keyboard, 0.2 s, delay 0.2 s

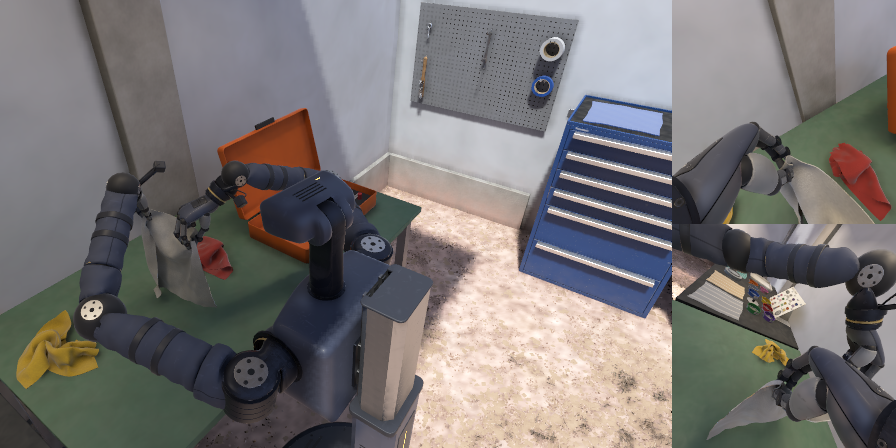R -383 740 948, -21 97 -12, -84 -24 -48, 0, tips 16 41 122, 23 55 124, 6 54 124, -10 43 56, -22 42 51. L -524 705 1031, 17 94 29, 73 8 -68, 2, tips 14 -39 124, 23 -55 125, 6 -55 125, -11 -43 56, -22 -42 51. Base. Camera 1803, 0 58 82, 100 -1 0

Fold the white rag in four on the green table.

R> r4 s1 L> r3 x2
